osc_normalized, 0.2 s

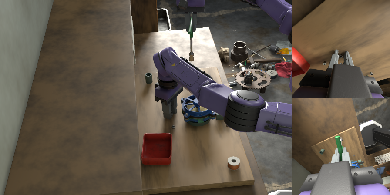R 452 -339 215, 0 0 -100, -99 17 0, 11. L 542 -87 32, 0 0 -100, -58 -82 0, 21. Base. Camera 538 1027 982, 6 -78 -62, -100 -1 -7

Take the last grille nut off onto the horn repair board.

[0.000, 0.000, 0.000, 0.000, 0.000, 0.000, 1.00, -0.006, 0.000, 0.012, 0.000, 0.000, 0.000, 0.56, 0.000, 0.000, 0.000]
